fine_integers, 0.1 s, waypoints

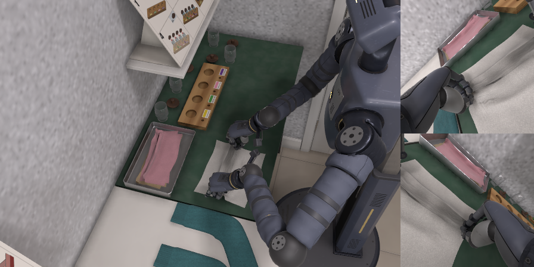R 422 -26 26, 2 0 -100, 100 -10 2, 0, tips 14 38 123, 21 46 124, 4 55 124, -12 47 122, -27 49 110. L 452 179 28, 2 -1 -100, -98 22 -2, 0, tips 17 -41 122, 21 -57 123, 4 -48 126, -12 -47 121, -27 -87 110. Base. Camera 320 950 1372, 15 -60 -79, -98 -18 -5
42210,-2618,2624,23171,21011,128,0,1364,3803,12293,2060,4614,12422,410,5523,12425,-1227,4662,12177,-2736,4891,10958,45165,17881,2798,-19560,24454,-241,0,1710,-4053,12197,2094,-5718,12327,380,-4754,12597,-1204,-4703,12114,-2717,-8702,10979,0,0,0

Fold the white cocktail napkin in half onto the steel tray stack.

42192,-2513,3213,23111,21134,26,0,1463,4221,12391,2078,4935,12484,409,5057,12508,-1227,5062,12177,-2736,5091,10958,45300,17823,3284,-19678,24448,-39,0,1639,-4386,12107,2096,-5720,12321,403,-4363,12386,-1221,-4854,12138,-2702,-8965,10909,3,0,3
